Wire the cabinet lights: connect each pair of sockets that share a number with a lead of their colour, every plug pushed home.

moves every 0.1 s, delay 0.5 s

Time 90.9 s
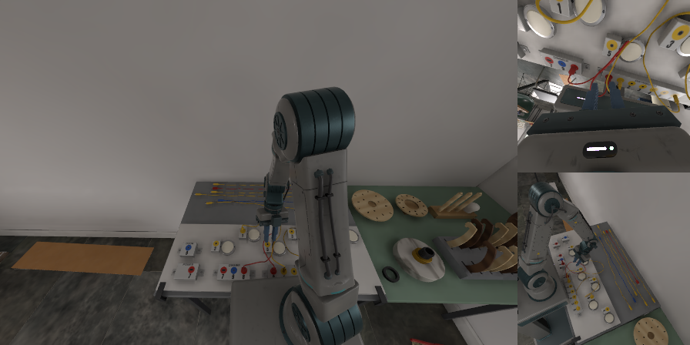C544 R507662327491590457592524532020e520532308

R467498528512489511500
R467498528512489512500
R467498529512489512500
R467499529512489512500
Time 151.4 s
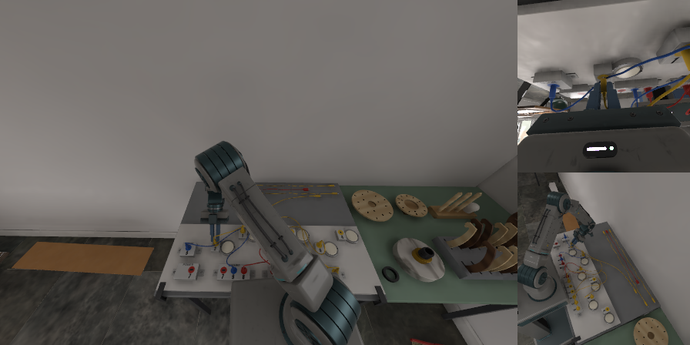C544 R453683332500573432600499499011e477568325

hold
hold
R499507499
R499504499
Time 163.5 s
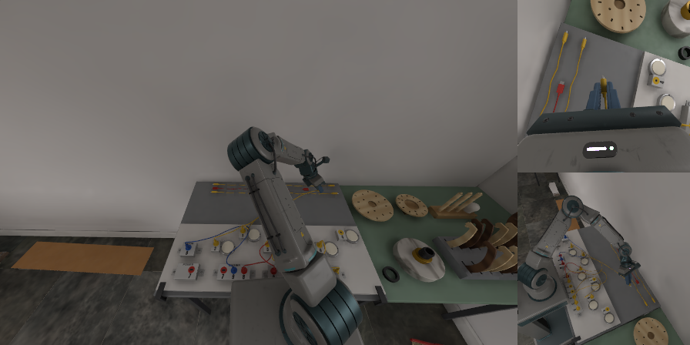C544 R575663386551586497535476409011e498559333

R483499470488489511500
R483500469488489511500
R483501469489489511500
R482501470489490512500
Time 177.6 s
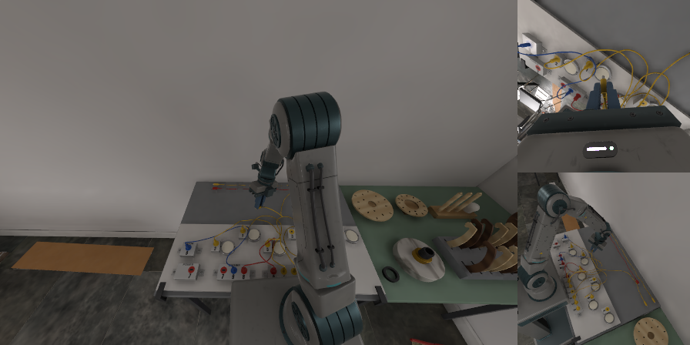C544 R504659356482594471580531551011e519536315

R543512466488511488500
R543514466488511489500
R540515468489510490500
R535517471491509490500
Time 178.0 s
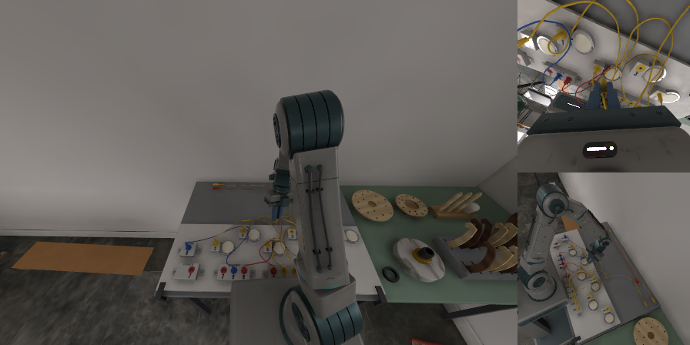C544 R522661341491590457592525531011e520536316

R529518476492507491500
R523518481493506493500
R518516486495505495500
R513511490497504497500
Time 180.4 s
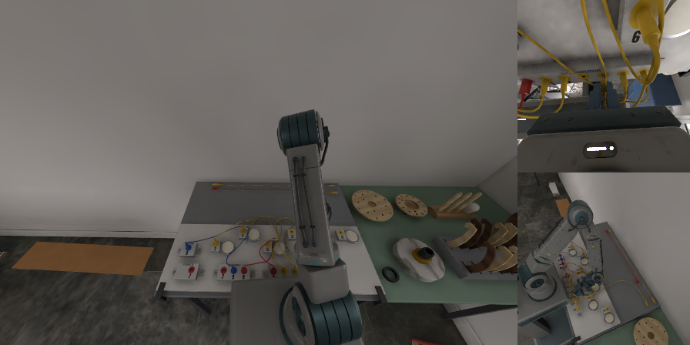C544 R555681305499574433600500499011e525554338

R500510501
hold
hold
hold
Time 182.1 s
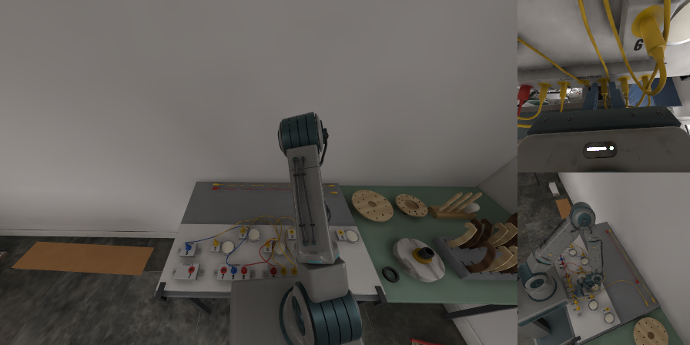C544 R555683305499574433600500499021e526556340

R503475518503504496500
R505472517506507493500
R508473517509509491500
R511476519510510489500
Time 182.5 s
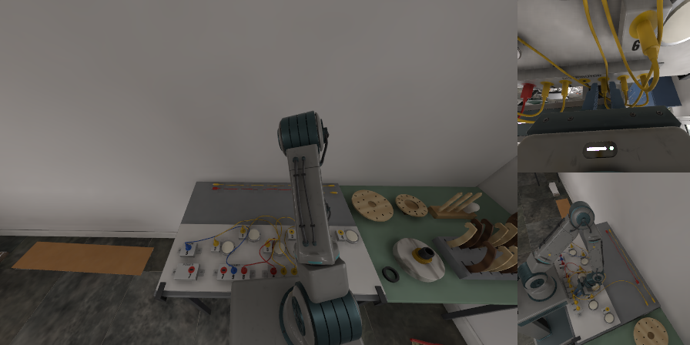C544 R555680308499575433600500498021e525554338

R514481524510511489500
R516487528511512488500e494492487
R518491531511512488500
R518493532511511488500
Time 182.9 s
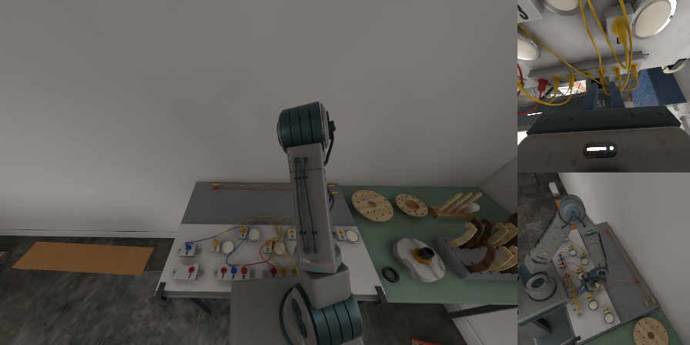C544 R557669315500580440599491489021e523544327

R518494533511511489500
R519495534511512488500
R519496534511512488500
R518497535511511488500
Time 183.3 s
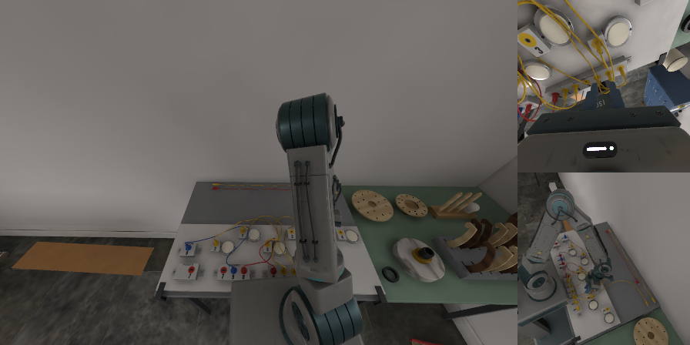C544 R563663326505588453593478470021e521539321

R519498535511511489500
R519498535511512489500
R520498535511512488500e487514513
R519499534511511488500
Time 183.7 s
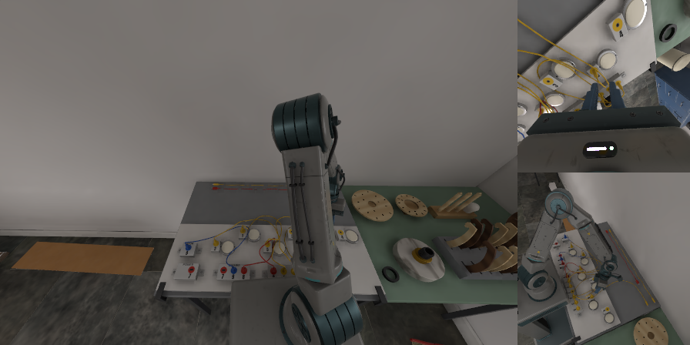C544 R571660341514593465582469451021e519540321

R519500534511511488500
R520501535511511488500
R519502535511511488500
R519502535511512488500
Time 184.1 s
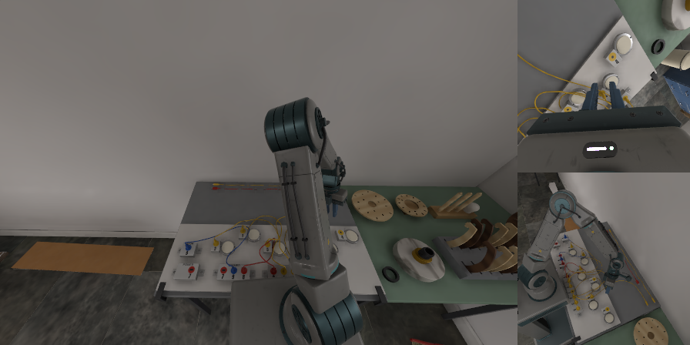C544 R579659355525594477567466434021e515544326

R519502534511512488500
R519503534511511488500
R519507534511511488500
R519511534512512488500
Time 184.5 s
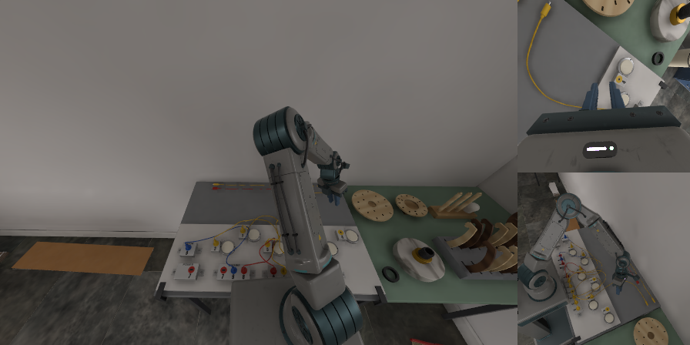C544 R587659370538592487549468419021e511552333

R519514534512512488500
R519517534511511488500
R518520533510511489500
R517523531510510489500
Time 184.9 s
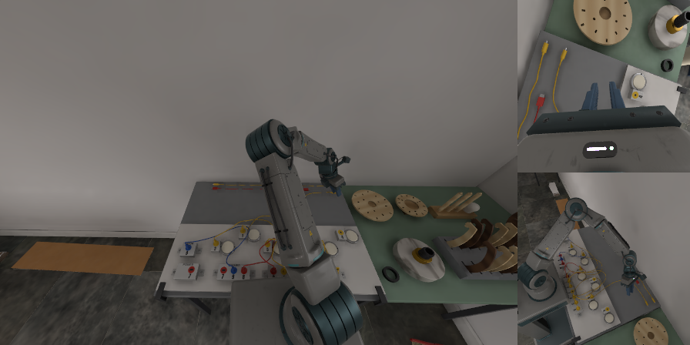C544 R595661385552585493529475408021e506565341

R515525526509509490500
R512528522508507492500
R509525516506506494500
R507519511504504496500
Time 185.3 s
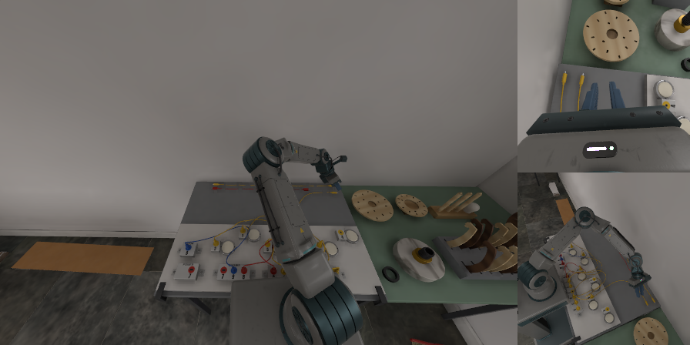C544 R603668399564576496510487401021e503585351

R504511506503502497500
R501505503
hold
hold
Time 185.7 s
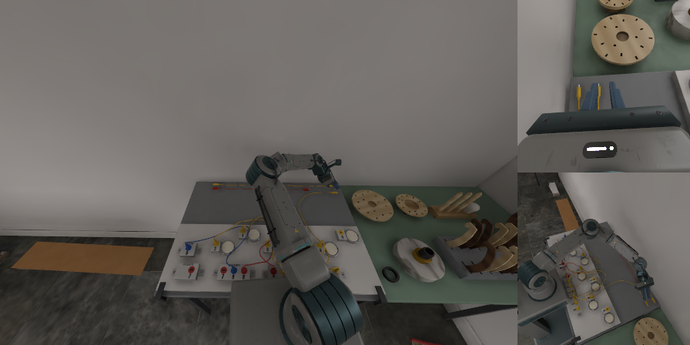C544 R608679408573569497498498400021e504605356

hold
R500504500
R500509500
R501516501500501500500
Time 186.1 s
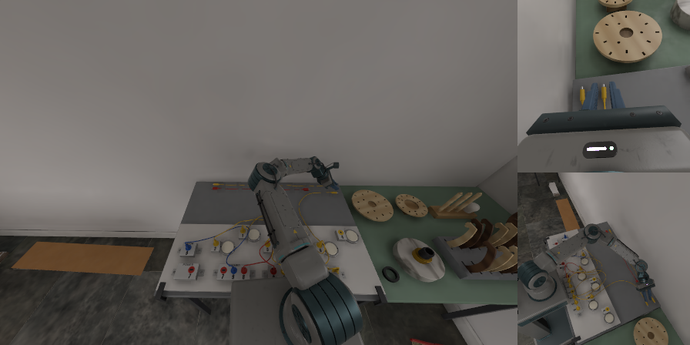C544 R609682410574567497496501400021e505610357

R500520501
R500520501500501500500
R500517501
R501513501
R500510500e500511500
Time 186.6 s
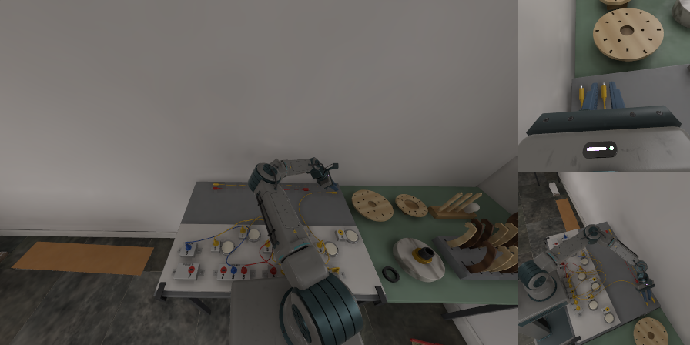C544 R609685410574567497495500400021e506612357

R500506500
R500504500
hold
R500501500
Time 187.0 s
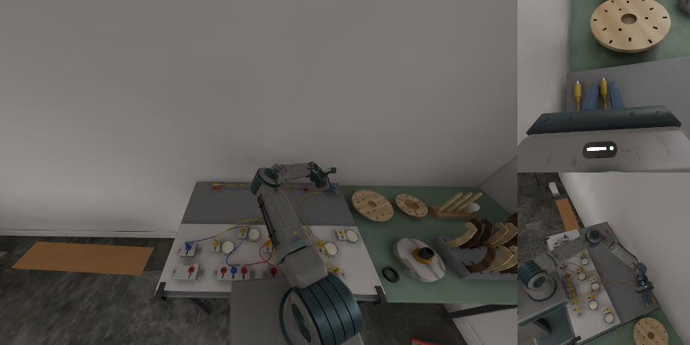C544 R609693411574567496495500400021e507618357

hold
hold
R501500500
R503500500
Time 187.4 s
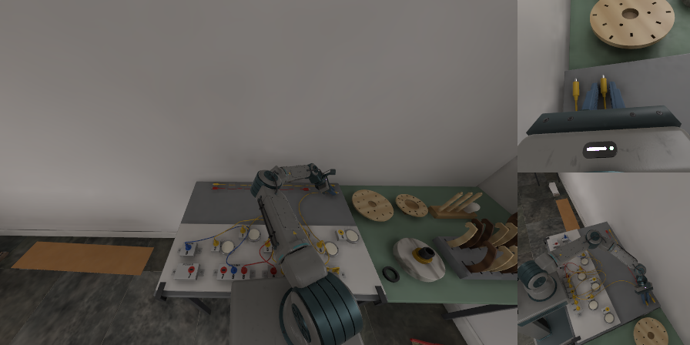C544 R609694411574567496495500400021e507620357

hold
hold
hold
R500500500500500500479
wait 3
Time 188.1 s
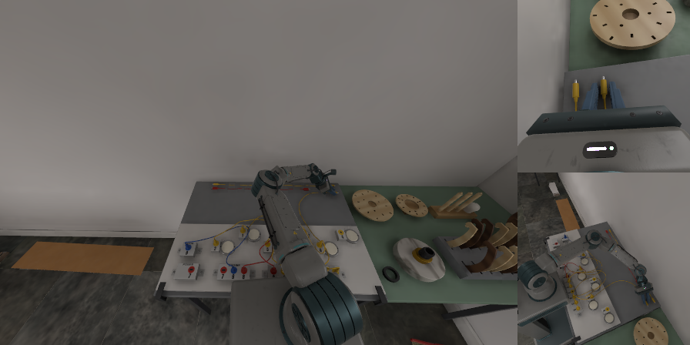C544 R610694411574567496495500400021e507620358

R500498500
R500493500
R500484499499499501500
R499475498498498503500
R499467496495496505500
R499462494493493507500
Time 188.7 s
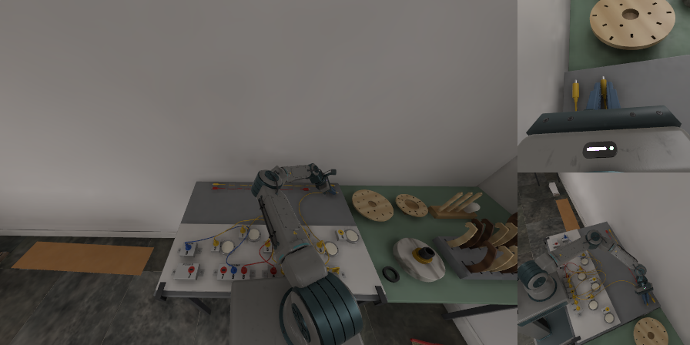C544 R610694411574567496495500400010e507620358

R499461492491490510500
R498463490490489511500
R498467488490489511500
R496473486490489511500
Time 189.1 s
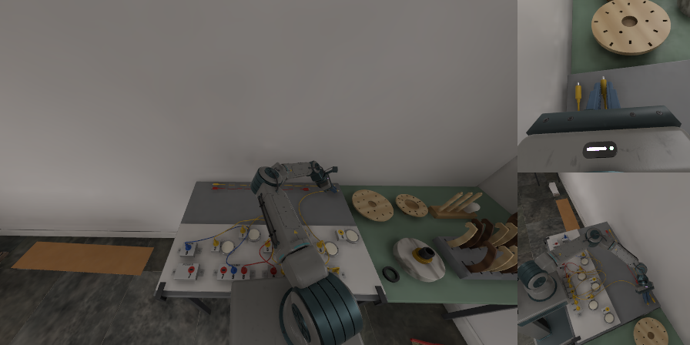C544 R609687410572569497497498400010e507610357

R496478485489489512500
R496481484489489512500
R496483484489489512500
R495485483490489511500
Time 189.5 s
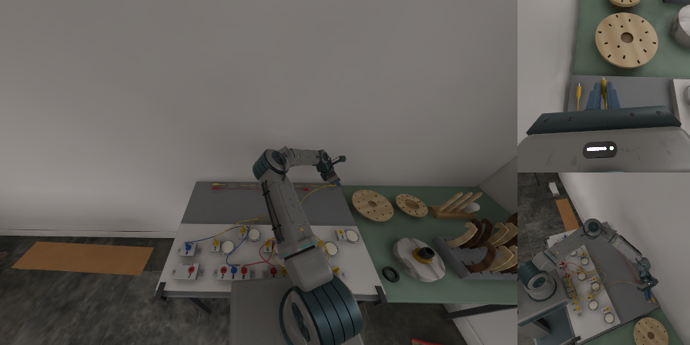C544 R609671407563578496512486402010e512588355

R496488482490489511500
R496493482489489511500
R495496482489489512500
R494498482489489512500
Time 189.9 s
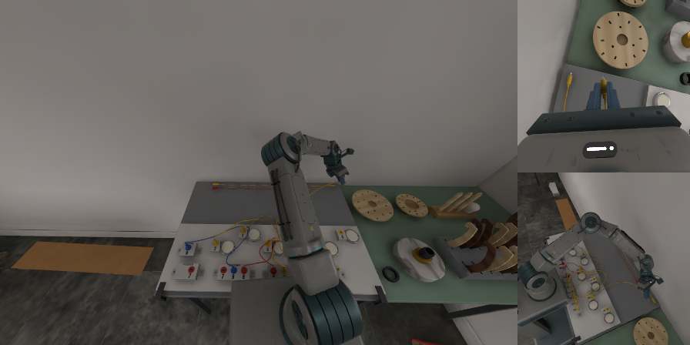C544 R607662400550586493531474408010e520573350

R495499481490489511500
R495500481490489511500
R495501481489489512500
R495501481489489512500
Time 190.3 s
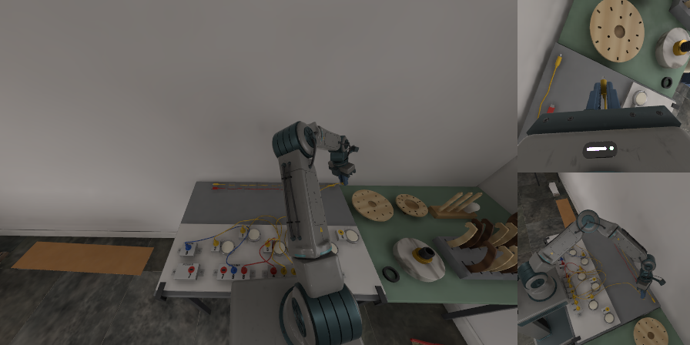C544 R605658393537592486549467419010e527564346

R495502481490489511500e510499500
R494503481490489511500
R494503481489489511500
R495503482489489511500
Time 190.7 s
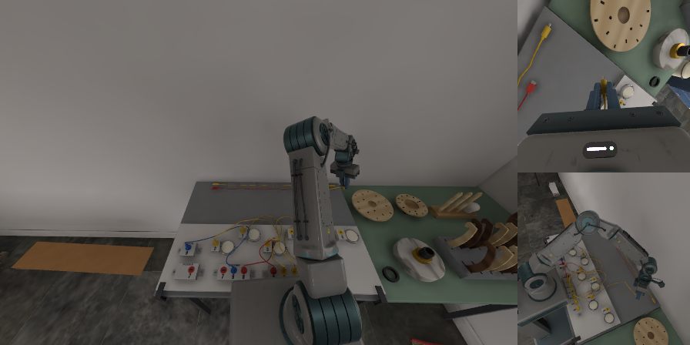C544 R603658385525594477567466434010e533561344

R495505481489489511500
R494507481490489512500
R494509480489489512500
R494511480489489511500
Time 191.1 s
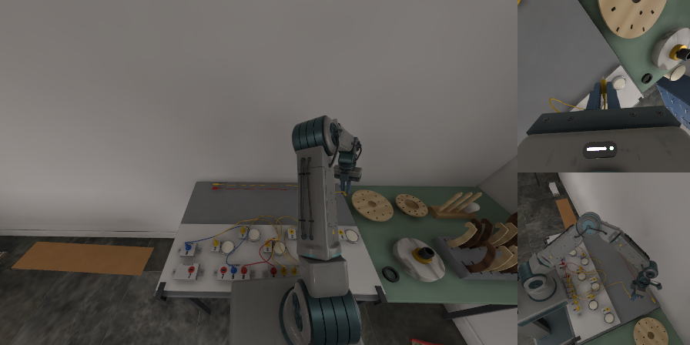C544 R601659377514593466582469451010e538561344

R494514480489489511500
R494516481490489511500
R495518482491489510500
R496521485492491509500
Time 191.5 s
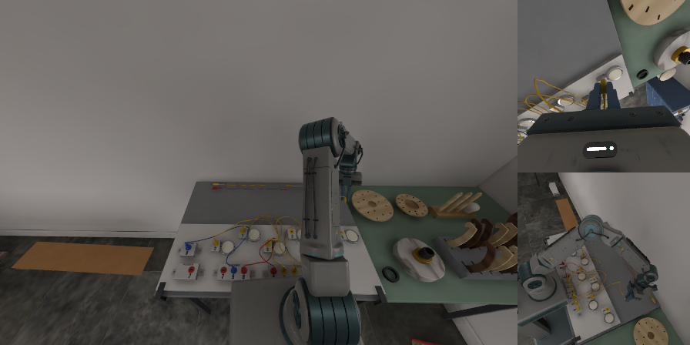C544 R598661369505588453593478470010e542562345

R496520488493493508500
R497516491495495506500
R498509495497497503500
R499504498
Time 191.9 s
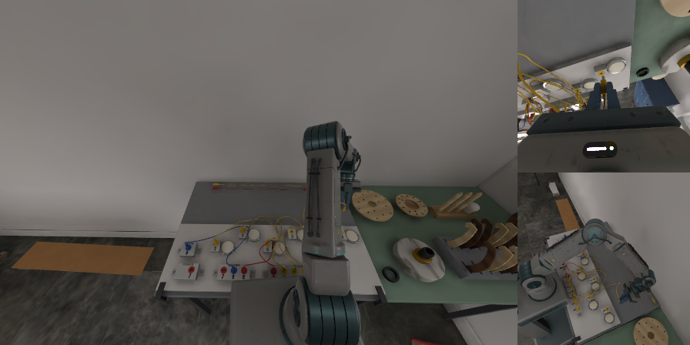C544 R596667361500580440599490488010e545567347

R500501500500499500500
hold
hold
R500501495
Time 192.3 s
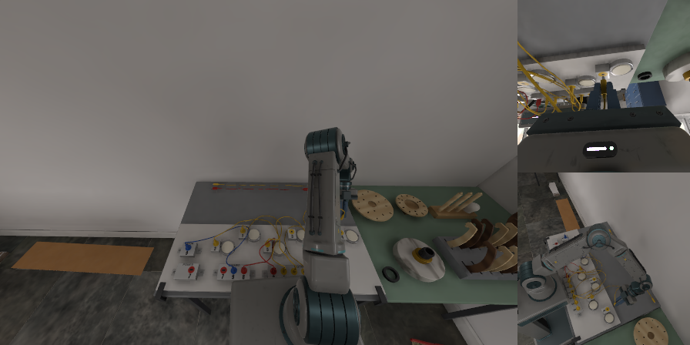C544 R594675356499575433600500498010e547572350

R500503489
R499505482
R499506479
R499508481
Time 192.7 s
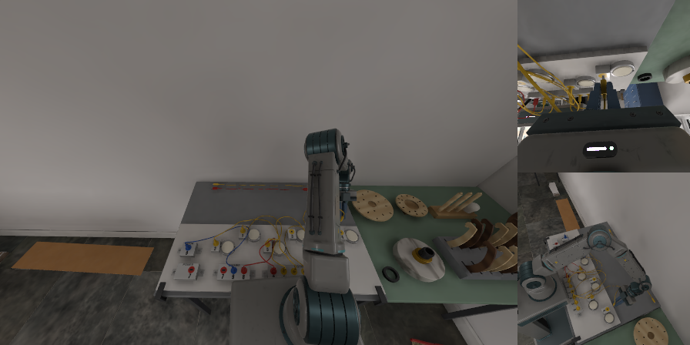C544 R594676356499574433600500499010e547572350

R499509487
R499508493
R500507497
R500507500
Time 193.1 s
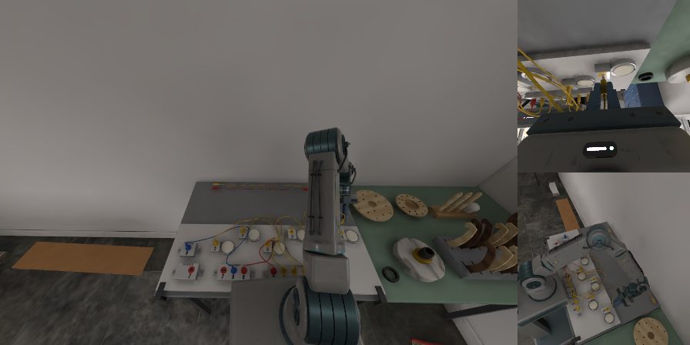C544 R594677350499574433600500499010e547570349

R500508501e498507504
R500509501
R500510501
R500511501
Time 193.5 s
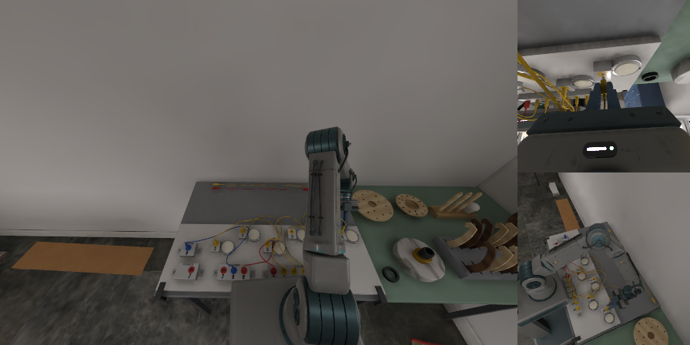C544 R594680345499574433600500499010e547571349

R500510501
hold
hold
R500503501
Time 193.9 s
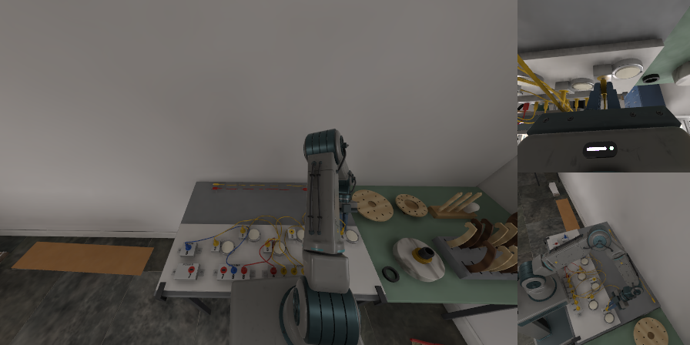C544 R594683345499574432600500499010e547574351

R500498501
hold
R500497501
hold
